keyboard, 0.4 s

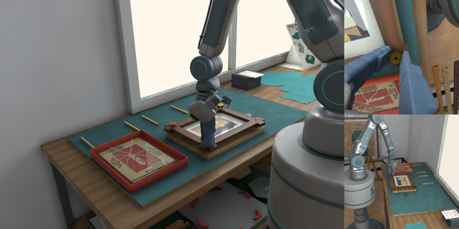R 91 486 864, 1 100 -7, 15 -7 -99, 23. Base. Camera 557, -2 40 91, 100 6 0

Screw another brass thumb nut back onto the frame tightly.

> a9 w3 e48 x8
